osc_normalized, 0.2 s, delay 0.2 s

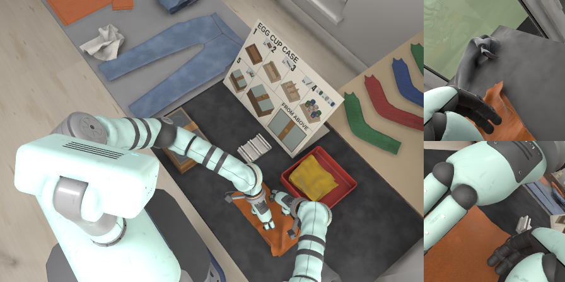R 454 -84 36, -1 4 -100, -3 100 4, 42, tips 13 12 104, 17 66 105, 3 67 105. L 376 -87 37, 1 -4 -100, -6 100 -4, 43, tips 13 -11 105, 18 -67 105, 3 -67 105. Base. Camera 87 -229 1228, 24 36 -90, 82 -57 0

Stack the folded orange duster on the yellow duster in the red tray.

[0.002, 0.002, -0.044, 0.000, 0.000, 0.000, -0.04, 0.000, 0.000, 0.000, 0.000, 0.000, 0.000, 0.000, 0.000, 0.000, -0.008, -0.002, -0.044, 0.000, 0.000, 0.000, -0.06, 0.000, 0.000, 0.000, 0.000, 0.000, 0.000, 0.000, 0.000, 0.000, 0.000, 0.000, 0.000]
